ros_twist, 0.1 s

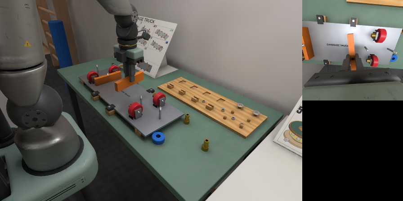R 370 93 103, 0 0 -100, 18 -98 0, 15. Base. Camera 27 -465 423, 53 65 -55, 78 -62 1

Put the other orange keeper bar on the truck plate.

twist: {linear: {x: 0.017, y: -0.153, z: -0.025}, angular: {x: 0.00, y: 0.00, z: -0.39}}
gripper: {position: 0.008}
cmd_vel: {linear: {x: 0.000, y: 0.000}, angular: {z: 0.00}}
